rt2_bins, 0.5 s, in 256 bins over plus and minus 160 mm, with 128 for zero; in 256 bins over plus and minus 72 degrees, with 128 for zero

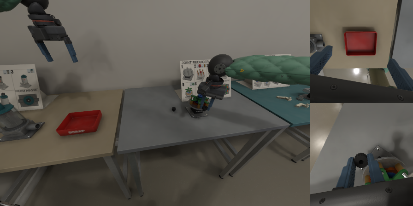R 614 -161 123, 0 0 -100, 39 92 0, 25. L 554 523 343, 0 1 -100, 11 -99 -1, 110. Base. Camera 144 18 451, 80 15 -58, 19 -98 0

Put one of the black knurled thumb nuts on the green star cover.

0 189 165 153 128 128 149 255 128 128 128 128 128 128 0 128 128 128
